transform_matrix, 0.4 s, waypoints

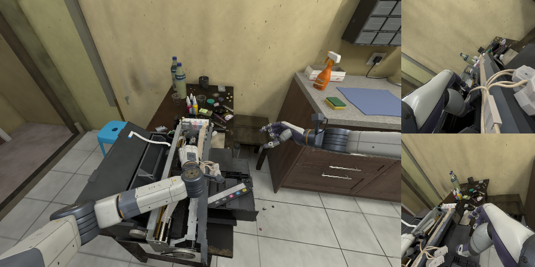R 603 -247 1000, 7 82 -57, 100 -9 -1, 50, tips 15 3 124, 15 91 126, 6 44 74, -10 40 66, -21 39 59. L 602 59 876, 51 29 -81, -85 7 -51, 12, tips 15 -27 124, 15 -66 125, 6 -44 74, -10 -40 66, -21 -39 59. Base. Camera 133 1 1451, 74 1 -68, 1 -100 0
right matrix: 0.058 0.996 0.067 0.603 0.568 -0.088 0.819 -0.247 0.821 -0.009 -0.571 1.000; gripper: 0.050; thumb: 0.015 0.003 0.124; index: 0.015 0.091 0.126; middle: 0.006 0.044 0.074; ring: -0.010 0.040 0.066; little: -0.021 0.039 0.059
left matrix: 0.091 -0.855 0.511 0.602 -0.955 0.071 0.289 0.059 -0.284 -0.514 -0.810 0.876; gripper: 0.012; thumb: 0.015 -0.027 0.124; index: 0.015 -0.066 0.125; middle: 0.006 -0.044 0.074; ring: -0.010 -0.040 0.066; little: -0.021 -0.039 0.059
base: 0.000 0.000 0.000

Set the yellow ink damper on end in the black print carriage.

right matrix: 0.058 0.996 0.067 0.603 0.568 -0.088 0.819 -0.247 0.821 -0.009 -0.570 1.000; middle: 0.006 0.043 0.075; ring: -0.010 0.041 0.066
left matrix: 0.091 -0.854 0.512 0.608 -0.955 0.071 0.288 0.059 -0.283 -0.515 -0.809 0.872; thumb: 0.015 -0.027 0.125; middle: 0.006 -0.044 0.073
